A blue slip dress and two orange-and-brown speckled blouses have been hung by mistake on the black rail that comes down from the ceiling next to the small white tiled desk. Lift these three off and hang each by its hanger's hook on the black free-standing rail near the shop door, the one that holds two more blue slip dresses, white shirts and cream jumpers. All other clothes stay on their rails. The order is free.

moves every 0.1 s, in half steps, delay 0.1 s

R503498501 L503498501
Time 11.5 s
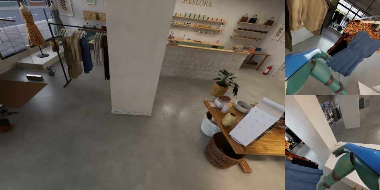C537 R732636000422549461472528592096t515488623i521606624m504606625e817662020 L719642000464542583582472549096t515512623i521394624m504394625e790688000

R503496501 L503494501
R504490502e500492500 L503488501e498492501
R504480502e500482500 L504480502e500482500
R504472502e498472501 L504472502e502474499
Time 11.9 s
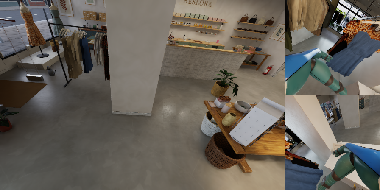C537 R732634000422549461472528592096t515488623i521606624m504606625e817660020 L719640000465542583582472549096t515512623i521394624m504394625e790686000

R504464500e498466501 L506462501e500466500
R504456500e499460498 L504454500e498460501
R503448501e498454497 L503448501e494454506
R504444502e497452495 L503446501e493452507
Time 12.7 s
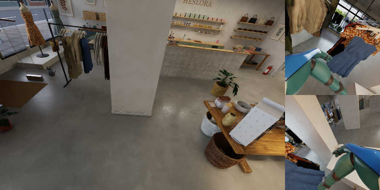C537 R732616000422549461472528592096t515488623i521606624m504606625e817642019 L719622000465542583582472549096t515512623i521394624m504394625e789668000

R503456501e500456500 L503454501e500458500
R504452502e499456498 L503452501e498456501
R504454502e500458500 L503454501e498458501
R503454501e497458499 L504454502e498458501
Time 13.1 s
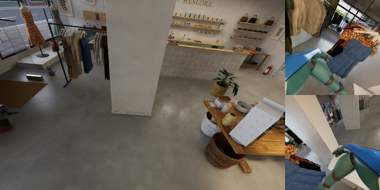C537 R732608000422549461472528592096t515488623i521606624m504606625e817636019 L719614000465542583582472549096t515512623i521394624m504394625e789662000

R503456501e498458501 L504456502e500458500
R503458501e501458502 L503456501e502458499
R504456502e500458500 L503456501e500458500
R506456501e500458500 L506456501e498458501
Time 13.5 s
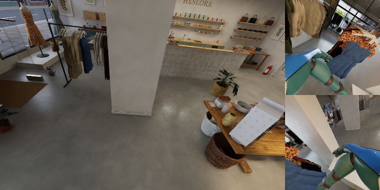C537 R732599000422549461472528592096t515488623i521606624m504606625e817627019 L719605000465542583582472549096t515512623i521394624m504394625e789653000

R504458502e498460501 L506456501e500460500
R503456501e498458501 L503456501e498458501
R503452501e499456498 L503452501e498456501
R503456501e500458500 L503456501e500458500
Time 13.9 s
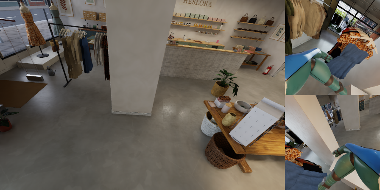C537 R732589000422549461472528592096t515488623i521606624m504606625e817615019 L719595000465542583582472549096t515512623i521394624m504394625e789641000

R504458502e500460500 L504456502e500460500
R504456502e500458500 L504456502e498460501
R506456501e500458500 L504456502e498460501
R504456500e497458499 L503456501e498460501
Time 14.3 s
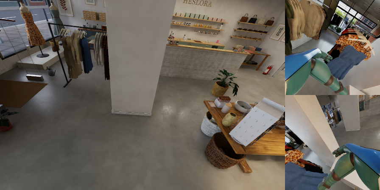C537 R732581000422549461472528592096t515488623i521606624m504606625e817609019 L719587000465542583582472549096t515512623i521394624m504394625e789635000

R503456501e497458499 L503456501e498458501
R503454501e497458499 L503454501e498458501
R503456501e500458500 L504456502e500458500
R504458502e500458500 L506456501e500460500
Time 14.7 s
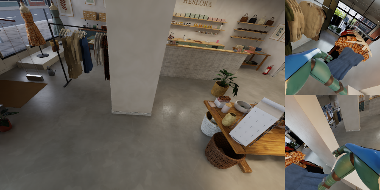C537 R732572000422549461472528592096t515488623i521606624m504606625e817600019 L719578000465542583582472549096t515512623i521394624m504394625e789626000

R506460501e501460502 L506458501e501462497
R506466501e501464506 L506466501e506464494
R504474502e500472504 L504474502e506472494
R504484502e499484503 L503484501e501484497
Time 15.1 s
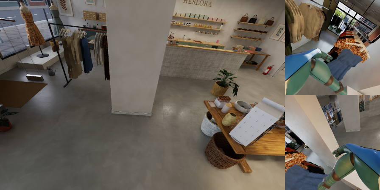C537 R732565000422549461472528592096t515488623i521606624m504606625e817592020 L719571000464542583582472549096t515512623i521394624m504394625e790618000

hold
hold
hold
hold
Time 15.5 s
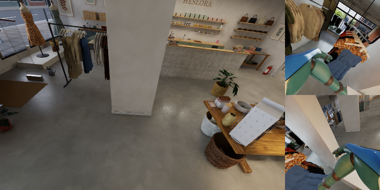C537 R732564000422549461472528592096t515488623i521606624m504606625e817590020 L719570000465542583582472549096t515512623i521394624m504394625e790616000

hold
R496494500501496502500t500508501i500493501m500492500 L506494510499502503500t500492501i500507501m500508500
R486492500499492503500t500512501i500488501m500488500 L508492521499504503500t500489501i500512501m500512500
R470490497500488504500t500507501i500488501m500488500 L511492538499508503500t500487501i500514501m500512500
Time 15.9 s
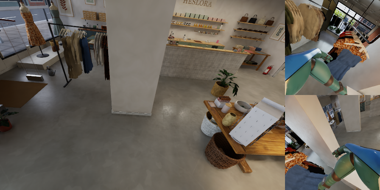C537 R730563000422548459469527591088t515495624i521598626m504599625e816590020 L720569000465542584583473548088t515505624i521402626m504401625e790616000

R453488496500482504500t500505500i500496500m500495500 L513490551499510506500t500488500i500511500m500512500
R433484494500476507500t500502500m500501500 L514488569498514508500t500488500i500511500m500512500
R420480493501472509500t500509501i500496500m500499500 L515486585498518508500t500488500i500511500m500512500
R412478491501468509500t500503500i500498500m500497500 L518484594498520508500t500488500i500511500m500512500
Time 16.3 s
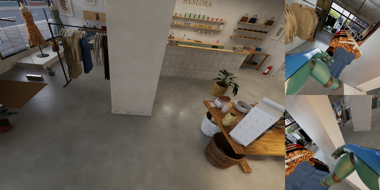C537 R720561000427546449456525586079t515500624i521593626m504595625e813590019 L722568000470542586588477542062t515492624i521415626m504414625e787615000

R409478490499466510500t500508501i500496501m500496500e456496478 L519482599499522510500t500489500i500510500m500511500
R407476490500464512500t500498500i500501500m500499500 L522482600499522510500t500493499i500505499m500503499
R408474489500464512500 L523482601497522511500t500499500i500504500m500504500
R413476488500466512500t500496499 L524482600498522513500t500498500i500504500m500502500e465484538
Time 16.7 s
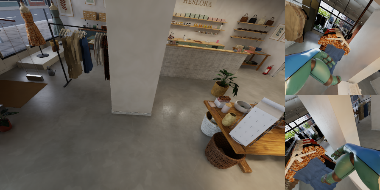C537 R698556000442542430432521570073t515503625i521591626m504592625e799589012 L727564000482541589595485526040t515480624i521426625m504425625e777612000

R421478490500466512500 L522484600500522512500t501486497i500511498m500506499
R441484496500466512500 L523484598499522510500t500495500i500503500m500501500
R466490502502466511500 L522484597499522510500t500502500i500496500
R501496513502466511500 L523482594499520510500
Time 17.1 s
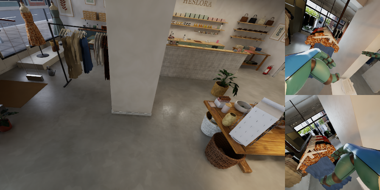C537 R684553000458539418415515551075t515502624i521592626m504592625e786590003 L731562000494541591599492510030t516475624i521431625m504428625e769609000

R533500522503466512500 L522482590499518510500
R563506534505466511500 L522484578499516510500
R585512539506466510500 L522486562500514507500
R592512539505466509500 L517490543500510504500
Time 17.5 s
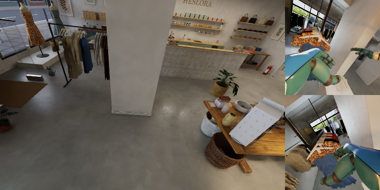C537 R695555000476539411404507529075t515502624i521592626m504592625e788596011 L734559000502542591600499498037t515479624i521427625m504427625e764606000

R587512534505468509500 L511492526500506504500
R571510524504472507500 L505496509
R556510515505478504500
R538506505504484502500
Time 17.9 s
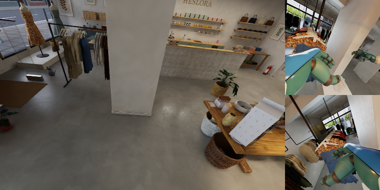C537 R710558000492541409400501509075t515502624i521592626m504592625e794601020 L736559000504542590600501496037t515479624i521427625m504427625e763605000

R526502500504488502500
R515500498
hold
hold
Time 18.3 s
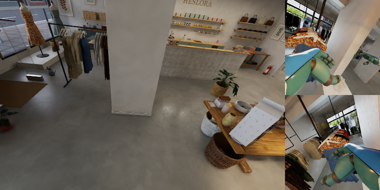C537 R714559000496542410400499504075t515502624i521592626m504592625e795602021 L735559000504542591600500496037t515479624i521427625m504427625e763605000

hold
hold
hold
R504496495 L504496495
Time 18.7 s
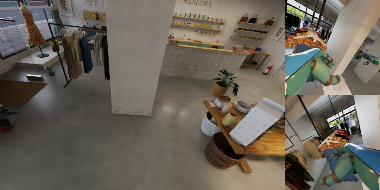C537 R714559000496542409400500504075t515502624i521592626m504592625e795602021 L735559000504542591600500496037t515479624i521427625m504427625e763605000

R505494492 L506494494
R506494491
hold
R505496497 L504498495
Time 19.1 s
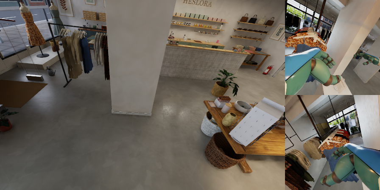C537 R714558000496542410400500504075t515502624i521592626m504592625e795602021 L735558000504542591600500496037t515479624i521427625m504427625e763605000

hold
B501500500
B505501500
B511503501
B519505501
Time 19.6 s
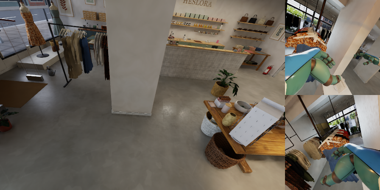C537 R714558000496542409400499504075t515502624i521592626m504592625e794602020 L735558000504542591600501496037t515479624i521427625m504427625e762605000

B527506501
B533508501
B540510502
B546511503
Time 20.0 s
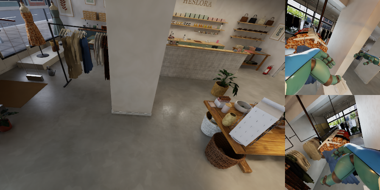C537 R704558000496542409400499504075t515502624i521592626m504592625e782602018 L725558000503542591600501496037t515479624i521427625m504427625e752605000

B551512503
B556514502
B561515503
B564515503
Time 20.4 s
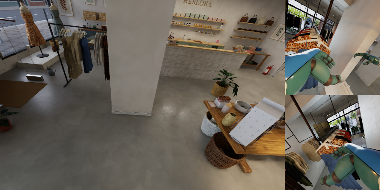C537 R676558000497542409400500503075t515502624i521592626m504592625e753602011 L699558000503542591600500497037t515479624i521427625m504427625e724605000

B567516503
B568516503
B570517504
B569517504
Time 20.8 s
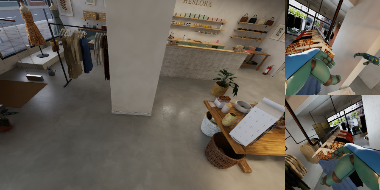C537 R646558000498542409400500502075t515502624i521592626m504592625e721602005 L669558000502542591600500498037t515479624i521427625m504427625e695605000

B568517503
B568516503
B566516503
B563515503
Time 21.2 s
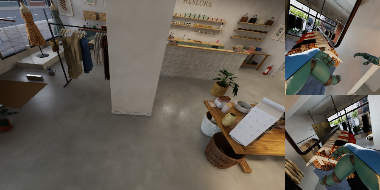C537 R615558000499542409400500501075t515502624i521592626m504592625e691602000 L638558000501542591600500499037t515479624i521427625m504427625e666605000

B560515503
B555513503
B550512503
B544510502
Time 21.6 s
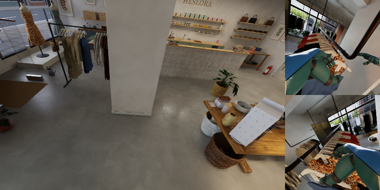C537 R588558000500542409400500500075t515502624i521592626m504592625e666602000 L613558000500542591600500500037t515479624i521427625m504427625e643605000

B538509502
B532508502
B524506501
B517504501
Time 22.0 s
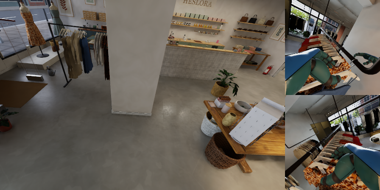C537 R573559000500542409400500500075t515502624i521592626m504592625e654602000 L598559000500542591600500500037t515479624i521427625m504427625e631605000

B510502501
hold
hold
hold
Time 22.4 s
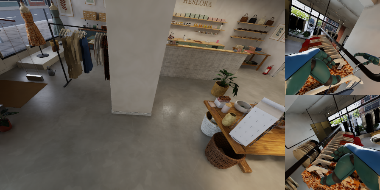C537 R569558000501543409400500499075t515502624i521592626m504592625e649602000 L593558000499542591600500501037t515479624i521427625m504427625e627605000

hold
hold
hold
hold
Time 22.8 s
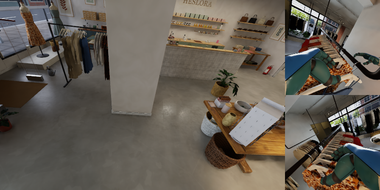C537 R570558000500542409400499499075t515502624i521592626m504592625e649602000 L595558000499542591600501501037t515479624i521427625m504427625e627605000

hold
hold
hold
hold
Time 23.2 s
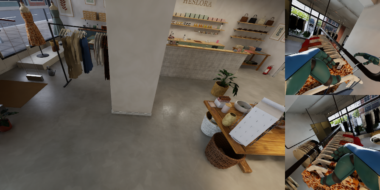C537 R569558000500542409400500499075t515502624i521592626m504592625e648602000 L594558000499542591600500501037t515479624i521427625m504427625e627605000

hold
hold
hold
hold
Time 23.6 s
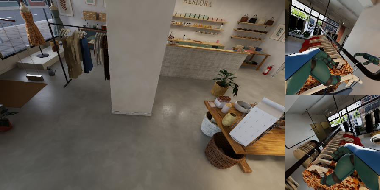C537 R570558000500542409400500499075t515502624i521592626m504592625e649602000 L595558000499542591600500501037t515479624i521427625m504427625e627605000

R500502486 L499506506
R501506471 L497514518
R499512453 L496526535
R496516441 L496534550
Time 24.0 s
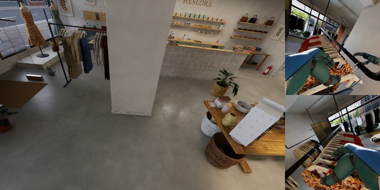C537 R569559000500542409400500499075t515502624i521592626m504592625e649602000 L594560000499542591600500501037t515479624i521427625m504427625e626606000

R496524432 L495540560
R496530429 L497540560
R502532431 L501536556
R504534434 L504530549
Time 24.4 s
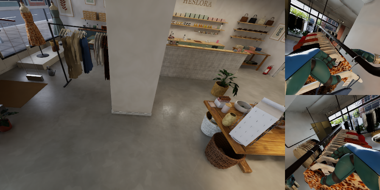C537 R568566000500542409400500499075t515502624i521592626m504592625e649606000 L592569000499542591600500500037t515479624i521427625m504427625e621608000

R507530444 L504522537
R507524451 L506516529
R505518459 L504510518
R504516465e496498498 L504506510
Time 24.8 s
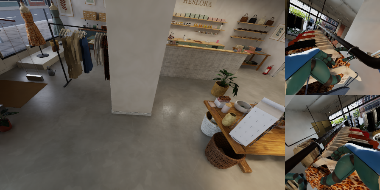C537 R568571000500542409400500499075t515502624i521592626m504592625e649607000 L592574000499542591600500501037t515479624i521427625m504427625e619609000

R503510475e499496498 L503502501
R504504483
R504500491500498500500
hold
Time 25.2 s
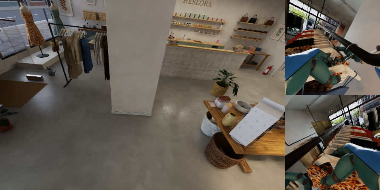C537 R568574000500542409400500499075t515502624i521592626m504592625e649607000 L592575000499542591600500501037t515479624i521427625m504427625e619609000

hold
L503498498
Rt500506500i500496500m500495500 Lt500496500i500504500m500505500
R504498495
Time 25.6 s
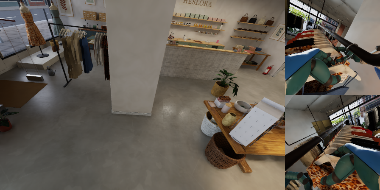C537 R568575000501542409400500499073t515503624i521591626m504591625e649607000 L592575000499542591600500501035t515478624i521427625m504428625e619609000

Ri500496500m500495500 Li500504500m500505500
Rt500505500i500496500m500495500 Lt500497500i500504500m500505500
Rt500505500i500496500m500495500 Li500504500m500505500
Rt500505500i500496500m500495500 Lt500497500i500504500m500505500
